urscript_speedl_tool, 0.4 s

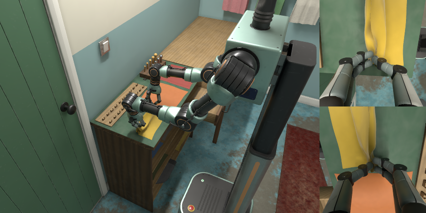R -37 977 1144, -9 99 -13, -89 -2 45, 0, tips 0 -8 143, 12 8 145, -12 10 145. L -116 978 959, 9 96 25, 90 3 -44, 0, tips 0 5 143, 12 -7 145, -12 -7 145. Base. Camera 1828, 0 66 75, 100 -1 0

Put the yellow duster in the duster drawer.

speedl(in_tool([0.011, -0.014, -0.062, -0.07, 0.17, 0.02]), a=5) # right
rq_move(255) # right
set_thumb([0.000, 0.000, 0.000]) # right
set_index([0.000, 0.000, 0.000]) # right
set_middle([0.000, 0.000, 0.000]) # right
speedl(in_tool([0.018, 0.011, -0.063, 0.08, 0.17, 0.01]), a=5) # left
rq_move(255) # left
set_thumb([0.000, 0.000, 0.000]) # left
set_index([0.000, 0.003, 0.001]) # left
set_middle([0.000, 0.000, 0.000]) # left
set_base([0.000, 0.000, 0.000])
